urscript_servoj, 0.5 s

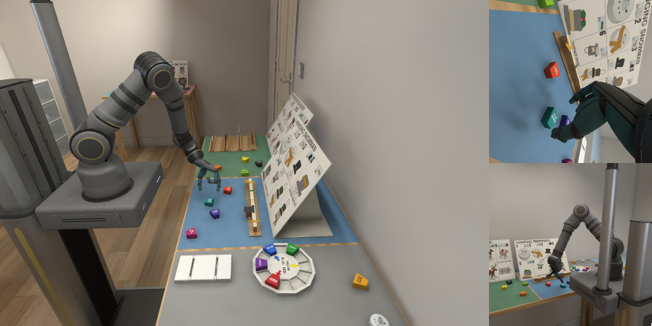R joints -18 42 33 126 92 -68 -65, 351 143 838, -5 -51 -86, 100 -10 0, 37, tips 13 5 105, 12 73 106, 5 37 62. Torso joints 578. Base. Camera 484 -692 1386, 0 88 -47, 100 -2 -2
servoj([-0.3075, 0.7377, 0.5840, 2.2053, 1.6010, -1.1846, -1.1418])
rq_move(139)
set_thumb([0.013, 0.005, 0.105])
set_index([0.012, 0.073, 0.106])
set_middle([0.005, 0.037, 0.062])
set_torso([0.578])
set_base([0.000, 0.000, 0.0000])

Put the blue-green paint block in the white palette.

servoj([-0.3176, 0.7918, 0.5405, 2.2126, 1.5329, -1.1737, -1.0785])
rq_move(155)
set_thumb([0.013, 0.008, 0.105])
set_index([0.012, 0.069, 0.106])
set_base([0.000, 0.000, 0.0004])
